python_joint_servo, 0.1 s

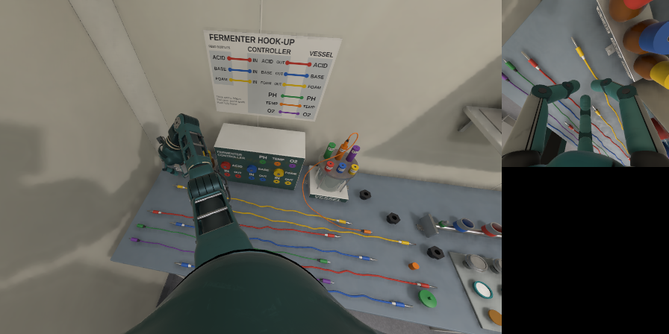R joints -22 54 48 43 -94 102, 578 286 148, -1 5 -100, 27 -96 -5, 21, tips 0 -19 152, 17 10 153, -16 9 153. Torso joints 747. Base. Camera 105 -1 785, 61 -1 -79, -1 -100 0
arm.servo_j([-0.377, 0.937, 0.831, 0.749, -1.642, 1.784])
arm.gripper.move(0.021)
arm.move_thumb(0.000, -0.019, 0.152)
arm.move_index(0.017, 0.010, 0.153)
arm.move_middle(-0.016, 0.009, 0.153)
torso.move(0.747)
base.move(0.000, 0.000, 0.000)

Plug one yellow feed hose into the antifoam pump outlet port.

arm.servo_j([-0.377, 0.938, 0.843, 0.749, -1.651, 1.793])
arm.move_thumb(0.000, -0.019, 0.153)
arm.move_index(0.016, 0.010, 0.153)
torso.move(0.721)
